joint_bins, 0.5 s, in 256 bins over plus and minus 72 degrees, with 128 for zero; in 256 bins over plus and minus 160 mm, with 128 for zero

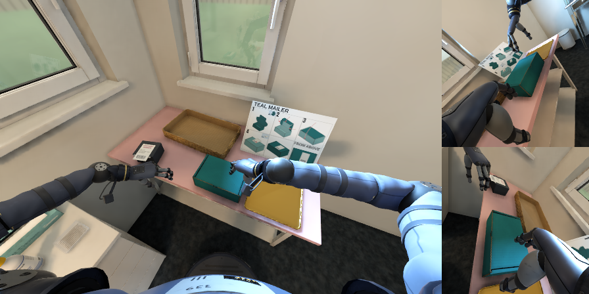R joints 58 47 -83 127 37 -60 47, 429 -65 928, 1 5 -100, 78 63 4, 87, tips 15 -3 125, 21 98 127, 4 101 125, -12 101 121, -28 100 105. L joints 20 71 -47 99 130 -39 -87, 445 277 874, 17 -29 -94, -34 88 -33, 76, tips 15 -1 124, 23 -90 126, 6 -93 125, -10 -40 66, -21 -39 60. Torso joints 752. Base. Head 2 48. Camera 128 3 1462, 67 2 -74, 3 -100 0

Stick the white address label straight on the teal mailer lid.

143 126 122 102 180 145 74 200 128 133 128 128 130 128 128 122 128 128 120 128 129 118 131 80 108 185 112 154 154 106 94 128 115 128 128 140 128 128 143 128 128 128 128 128 128 128 128 128 128 128 128 128
